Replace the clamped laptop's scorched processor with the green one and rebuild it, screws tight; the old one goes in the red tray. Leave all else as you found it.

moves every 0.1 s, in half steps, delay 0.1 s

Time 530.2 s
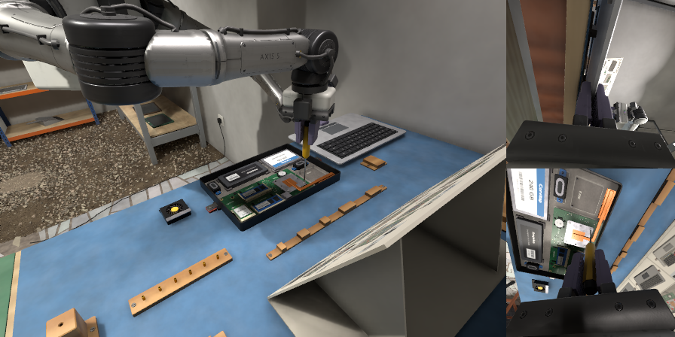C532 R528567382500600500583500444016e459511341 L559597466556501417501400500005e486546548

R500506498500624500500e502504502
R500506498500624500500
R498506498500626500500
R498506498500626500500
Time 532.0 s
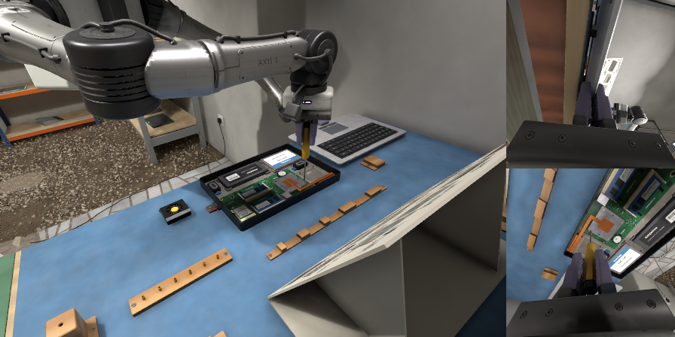C532 R528567382500600500403500525016e458516340 L559597466556501417501400500005e486546548

R500492498500452500500e502484498
R502494500500406500500
R502498502500382500500
R502500502500378500500
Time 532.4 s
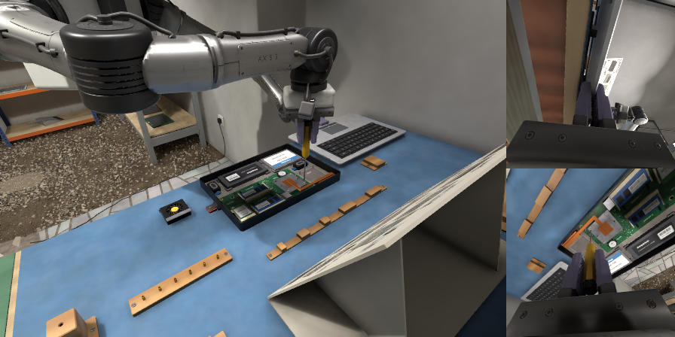C532 R528566381500600499400500491016e458514340 L559597466556501417501400500005e486546548

R502500500500378500500e504490502
R502500502500378500500
R502500502500376500500
R502500502500376500500
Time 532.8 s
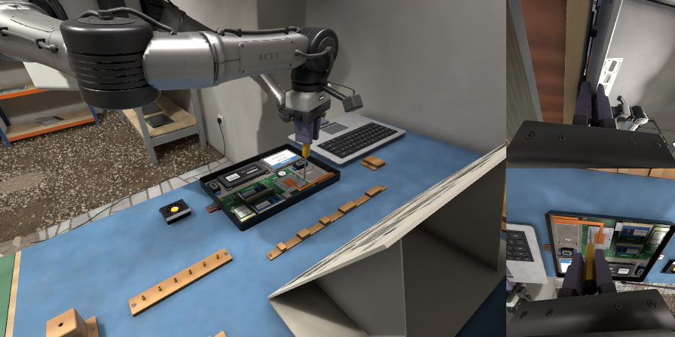C532 R528566382500600500444500417016e458512340 L559597466556501417501400500005e486547548

R500500502500378500500e500492500
R500498502500378500500
R500498502500376500500
R500502504498376500500e502494502
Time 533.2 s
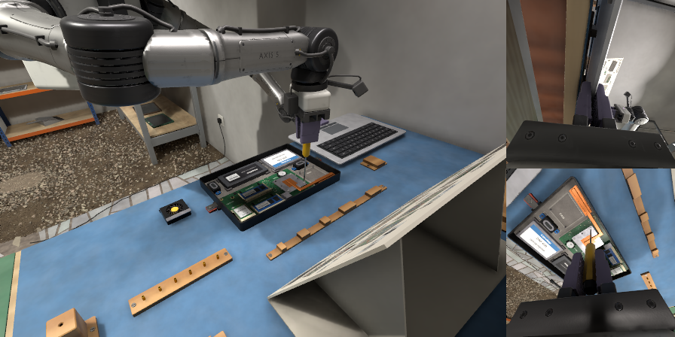C532 R528566382500600500530500405016e458512340 L559597466556501417501400499005e486546548

R498502504498378500500
R498500502500378500500
R498498500500376500500
R498498498500376500500e500492498
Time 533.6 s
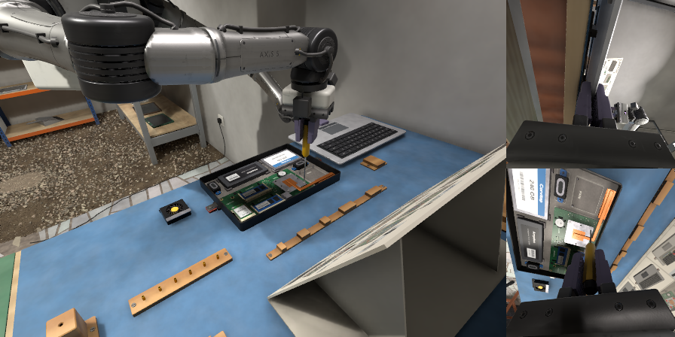C532 R528566383500600500593500464016e459511341 L559597466556501417501400500005e486546548

R498500500500378500500
R498500498500378500500
R498500498500378500500e500494498
R498500498500376500500
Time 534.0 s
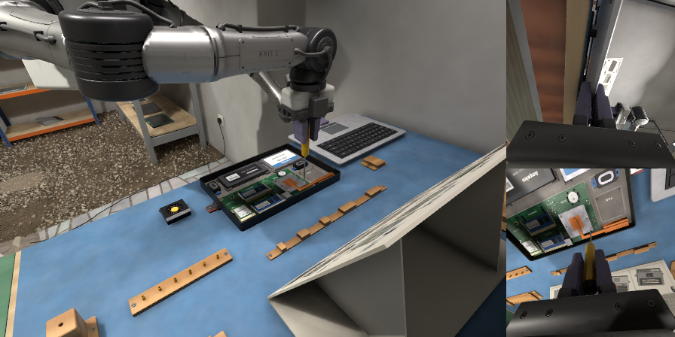C532 R528566383500600500587500550016e458510340 L559597466556501417501400500005e486546548

R500498498500376500500
R500502498500386500500
R500506498500428500500
R500512500500480500500
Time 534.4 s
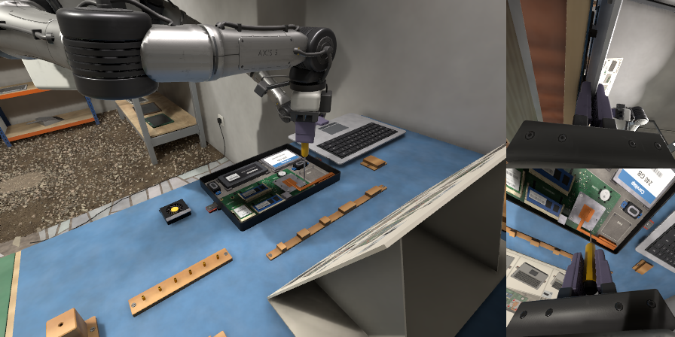C532 R527566382500600500517500599016e458510340 L559597466556501417501400500005e486546548

R500510502500544500500e502496502
R500506502500594500500
R500506502500620500500
R500506502500624500500
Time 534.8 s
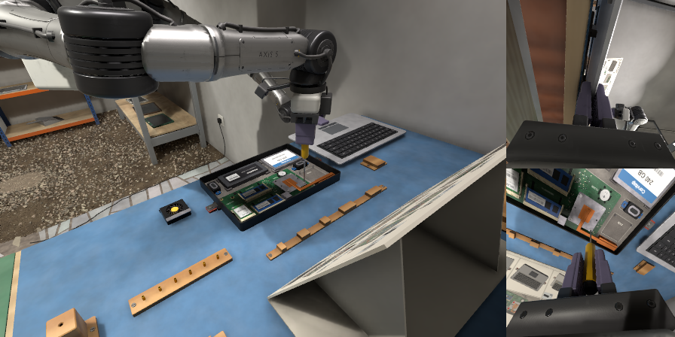C532 R527567382500600500537500593016e458510340 L559597466556501417501400500005e486546548

R502506500500624500500e498506500
R502506500500626500500
R502506500500626500500
R502506500498626500500e500504502
